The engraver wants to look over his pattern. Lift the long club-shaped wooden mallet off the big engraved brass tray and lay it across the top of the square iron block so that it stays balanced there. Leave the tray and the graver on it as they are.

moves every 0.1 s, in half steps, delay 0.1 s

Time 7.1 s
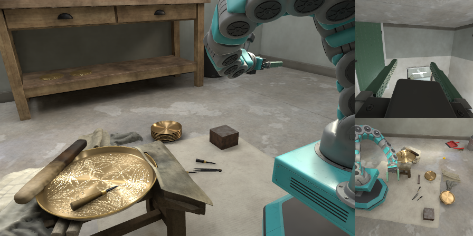C523 R587549501573514567433492574080e533501406

hold
R486502493
R462506484499500502500
R439510475495496504500
R423516467490494508500
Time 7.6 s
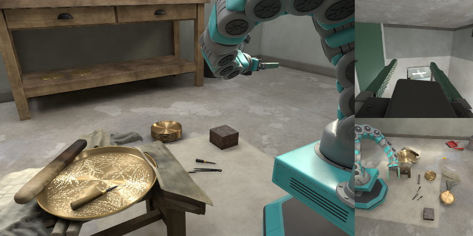C523 R581550499572515568433492574080e532501405

R413518460483492510500
R403522461477490516500
R402522459473488518500
R400524458473486518500
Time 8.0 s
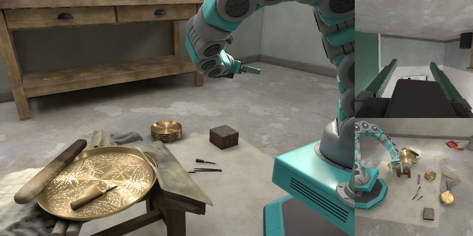C523 R561555490565531569428495570080e531492401

R397524456472484520500
R397526456470484518500
R396524458472486520500
R398524457472486520500
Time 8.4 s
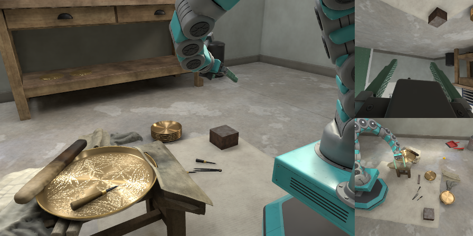C523 R539560481552553567422499562080e532481401

R398524454471484521500
R398524454469484520500
R396524453470486518500
R395522452472486520500
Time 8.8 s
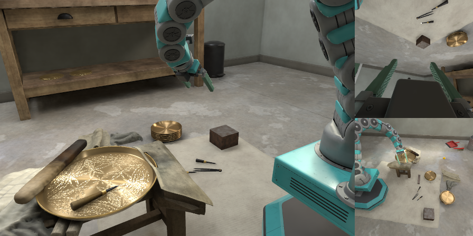C523 R516565471537573558415500553080e531475405

R396522453471484521500
R396520453471484521500
R397522452471486521500
R395522452471484521500
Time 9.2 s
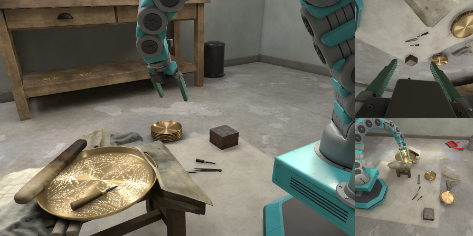C523 R493570460521587544410499544080e527474411

R397522452471484521500
R396522450471484521500
R394520449473486522500
R396520450473486522500
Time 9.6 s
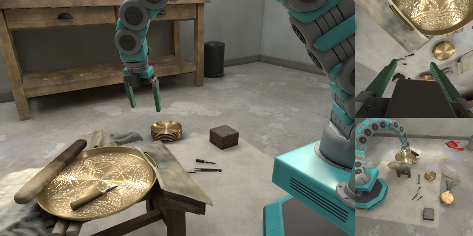C523 R470575449505597526407495535080e520477418

R396520450470484523500
R396522450470484523500
R394520449471486524500
R396524450473486522500
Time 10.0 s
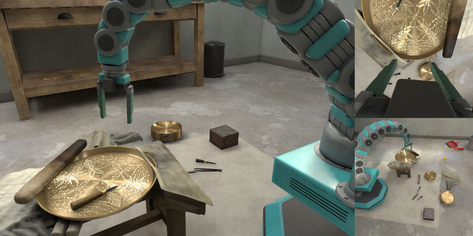C523 R448580439489599504404488527080e512485423

R399524450473486522500
R399526450473486522500
R406526453479488520500
R415530458485492514500
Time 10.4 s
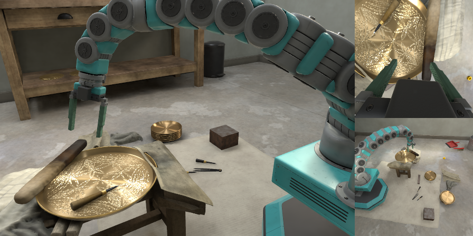C523 R426586428477596482404481521080e501500426

R433532466490496510500e454588483
R452534474
R470522484498500506500
hold
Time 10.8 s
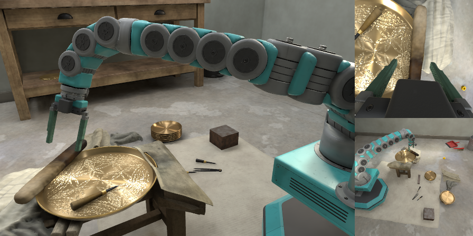C523 R413593421473593477404477519080e491517423

hold
R501496498
hold
hold
hold
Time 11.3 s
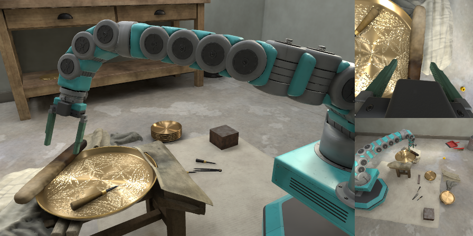C523 R412593421472593476405476519080e490519422

R503496499
hold
R500494500
R500496500
hold
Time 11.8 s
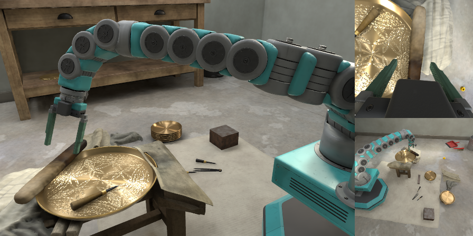C523 R412593421472593476405476519080e491518422

R498504499
R487526494
R476548489
R476556489
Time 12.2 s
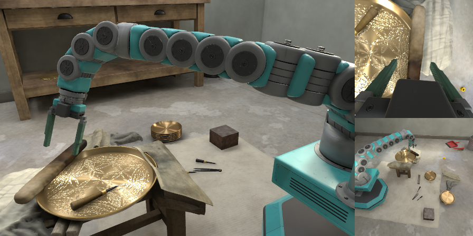C523 R411596420472593476405476519080e489522422

R481550489500500500482
R486538488
R492526490
R497510498
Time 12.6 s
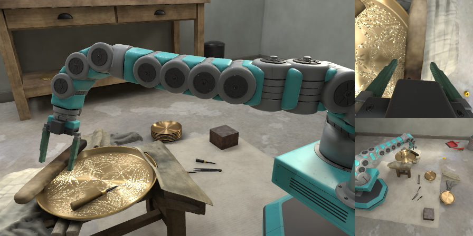C523 R407606418473593476404477518080e485536421

hold
R502500501
R503498499499500502460
R503498499500500500460
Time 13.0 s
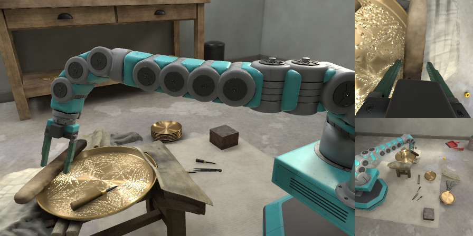C523 R405608417472593476405476519062e484537421

R503496499500500500460
R500496500500500500490
R503496499500502500490
R503496499500502500490
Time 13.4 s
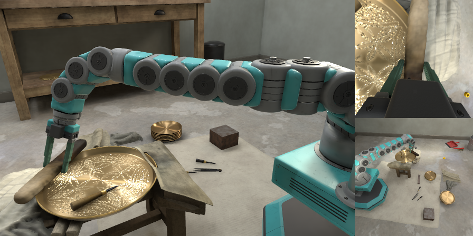C523 R406609417472593476405476519048e485537421

R503496499500500500500
hold
hold
hold
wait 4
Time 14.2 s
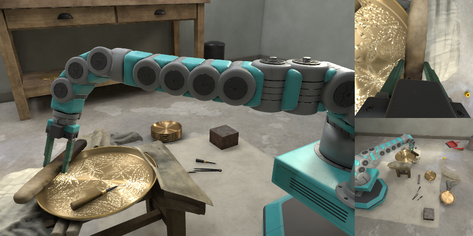C523 R406609417472593476405476519048e485536421

hold
R502482501
R503466502
R505452506e505484503
R509444511e508476506
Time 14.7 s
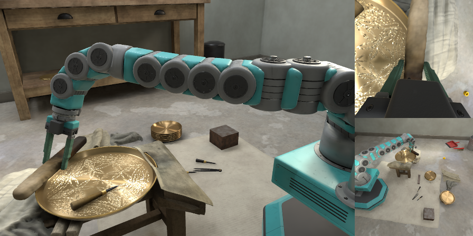C523 R406606417472593476405477519048e485535421

R518446520e513466509
R524454521e515464510
R518472517e512484508
hold
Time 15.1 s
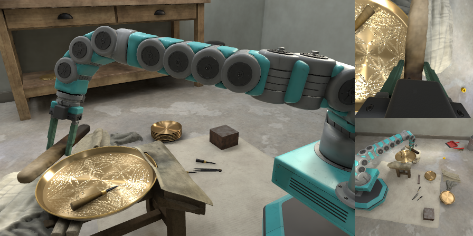C523 R410595421472593476405476519048e488525423

hold
R501494498
hold
hold
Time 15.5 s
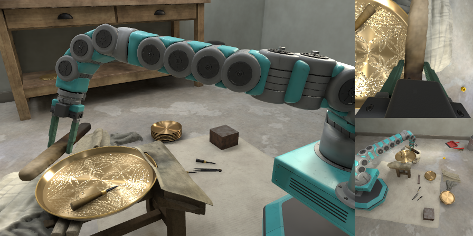C523 R410595422472593476405477519048e488525423

R518494520
R538494543502502501500
R556492560500506500500
R566494570498510499500
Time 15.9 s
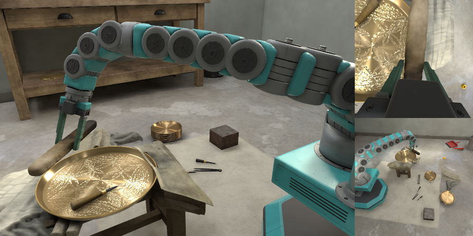C523 R415595428471593476405476520048e492519426

R573496577498516499500
R576496584498522499500
R576496584498526496500
R576500584498528496500
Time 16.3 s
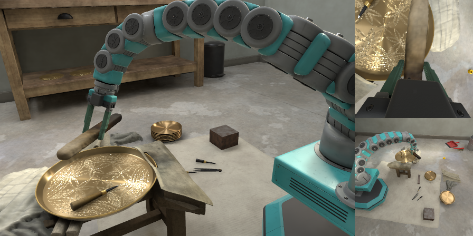C523 R431595445468592479409476534048e505507438

R574500582498528499500e563480557
R576504584497528498500e563490557
R576502584497530498500
R578506585497530498500
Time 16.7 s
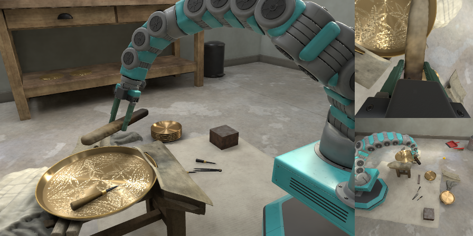C523 R445596461465592484417478551048e519501451

R575504585498528499500
R576508584498528496500
R575510585497530498500
R577512582498530499500
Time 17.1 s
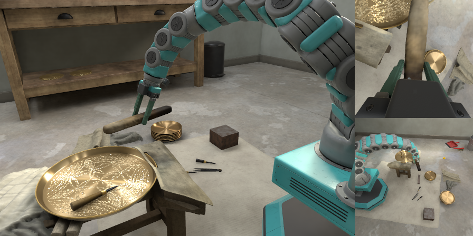C523 R463598482464593491432480571048e533499464

R576510581498528499500
R573508584498528499500
R576512584497528498500
R576514581497530498500
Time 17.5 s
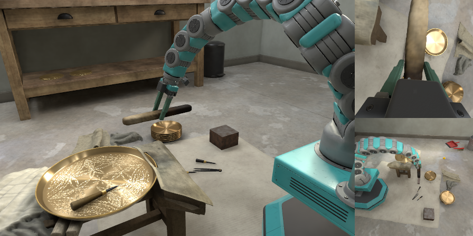C523 R479602500463593498450482585048e546500475

R574516582498530499500
R576518581498528499500
R576520581498528499500e548524533
R576520581498530499500e543528532
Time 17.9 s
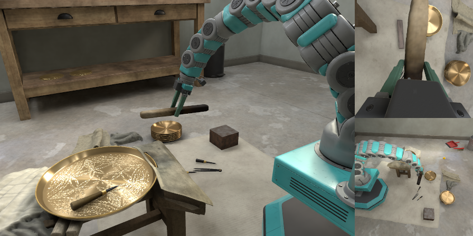C523 R496606519464593504469484594048e558503484

R576522581498530499500
R574522582499530497500
R574524582499530497500
R576528581498530499500
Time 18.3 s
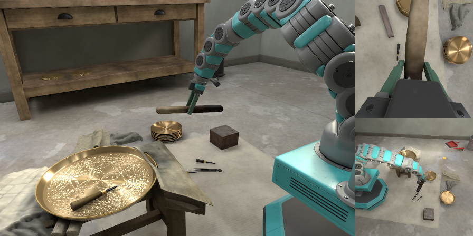C523 R512612537466594510491486599048e567508491

R574528582498530499500
R572528583499530497500e507536532
R572534579499528497500e506540533
R572534579500528500500
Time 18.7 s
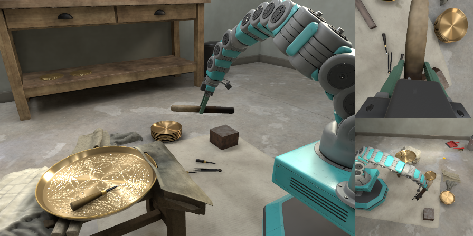C523 R526618552470594514511488599048e571516498

R571536577498530499500
R571538580499530497500
R569544576499530497500
R570546575501530498500
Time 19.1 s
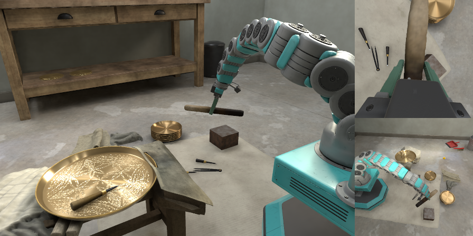C523 R544628571475595519534491593048e572528506

R567550575501526498500
R560558568500522500500
R550564558502516501500
R540566547503512499500
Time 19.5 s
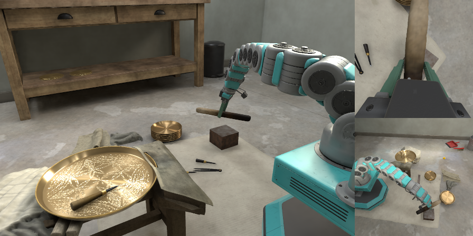C523 R557639585480596521550492586048e575545515

R525562527
R509548516502502501500
R504528505
Re501502506
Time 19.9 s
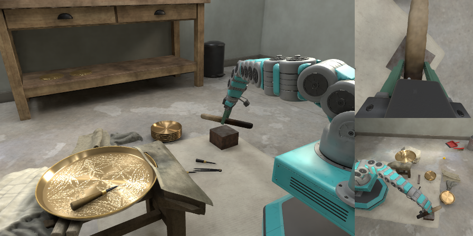C523 R563653592481596523555491583048e578561520

hold
hold
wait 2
R498498499
hold
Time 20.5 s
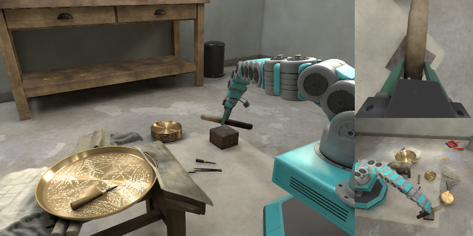C523 R563653593481595523555491583048e579561520

hold
hold
R500512500
R500528500
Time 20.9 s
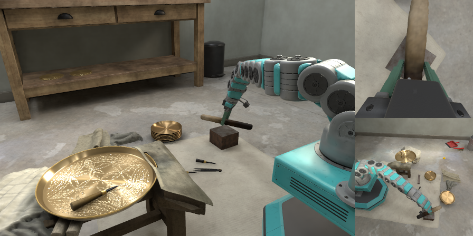C523 R563654592481595523555491583048e578561520

R501532498
R501526498
R501520498
R500516500e508494513
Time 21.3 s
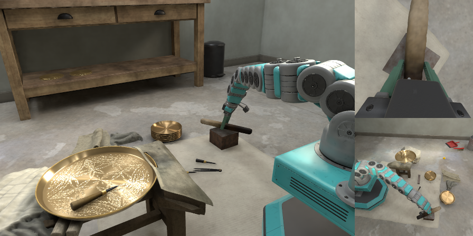C523 R563661592481595523555491583048e579567521

R500508500e510488514
R501502498e509498511
hold
R501498498
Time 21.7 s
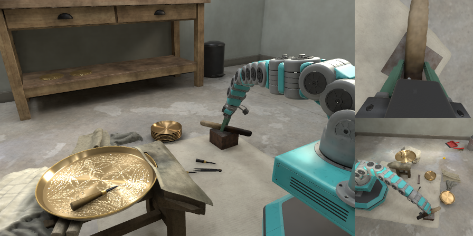C523 R563664592481595523554491583048e580566523

hold
hold
R500500500500500500516
hold
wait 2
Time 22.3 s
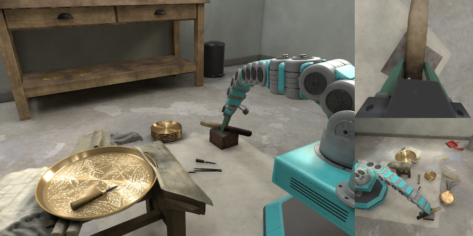C523 R563664592481595523554490583048e580566523

hold
hold
R505480496500500500516
R512448489
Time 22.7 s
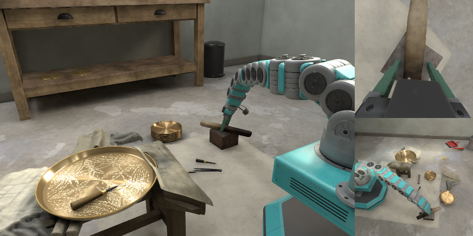C523 R563664592481595523554491583064e580566523

R515418481
R517404475
R519402476
R517408478
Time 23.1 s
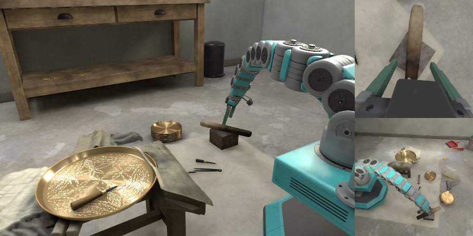C523 R567646588481595524555490583080e583548521

R513432485
R507470490497500501500
hold
R502498501
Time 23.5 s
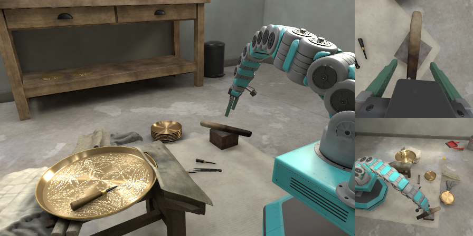C523 R569635585480595524555491583080e587534518

hold
hold
hold
hold
